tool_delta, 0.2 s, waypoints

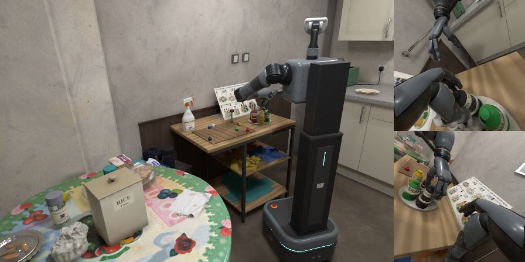R 689 628 2228, -29 96 1, -96 -29 6, 96, tips 17 -13 122, 29 106 123, 6 107 125, -18 107 121. L 554 663 2091, -1 100 2, -55 2 -84, 53, tips 17 -12 124, 27 -81 125, 6 -82 125, -13 -40 66. Base. Camera 762, -2 37 93, 100 5 0

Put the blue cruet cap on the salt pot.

R500500500500500500499t500500501i500500500m500500500r500500500 L501500496t500500500i500500500m500499500r500500500 B500500500
